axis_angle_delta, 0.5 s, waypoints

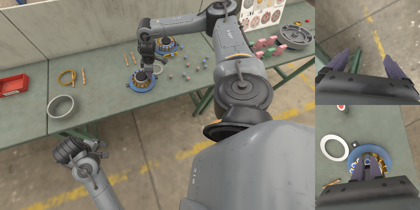R 372 -550 80, 0 0 -100, -27 96 0, 19. L 462 -35 85, 0 0 -100, 0 100 0, 94. Base. Head -73 64. Camera 178 -59 737, 12 -42 -90, -96 -29 0

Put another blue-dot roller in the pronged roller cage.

right position: 0.0 0.0 -1.1; rotation: 0.11 -0.84 0.53 0.1; gripper: 3.6
left position: 0.0 0.0 0.0
